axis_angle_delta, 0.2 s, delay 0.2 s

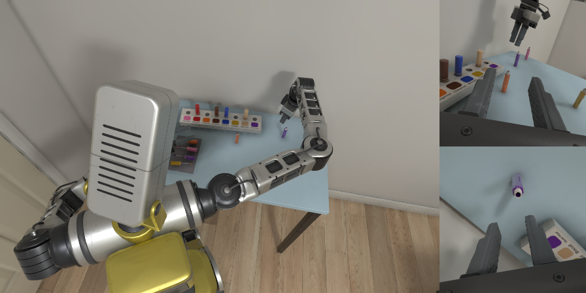R 365 -635 107, 14 3 -99, -52 85 -5, 30. L 393 -223 149, -2 -100 0, -100 2 0, 40. Base. Camera -216 -89 999, 50 -22 -84, -35 -94 3

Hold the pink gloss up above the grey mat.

right position: -6.6 -9.0 -0.7; rotation: 0.15 -0.13 -0.98 17.6
left position: 0.0 0.0 0.0
base: 0.0 0.0 0.0
